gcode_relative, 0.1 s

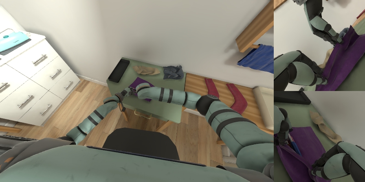R 453 12 821, 0 0 -100, 99 -11 0, 0, tips 12 35 105, 18 40 105, 4 39 106. L 458 105 802, 53 -26 -81, -68 44 -59, 0, tips 12 -35 106, 17 -45 106, 3 -43 106. Base. Camera 105 11 1401, 52 8 -85, 13 -99 -1

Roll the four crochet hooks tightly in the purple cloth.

T1 G91 G1 X0.0 Y0.0 Z0.0 A0.0 B0.0 C0.0 S0.4
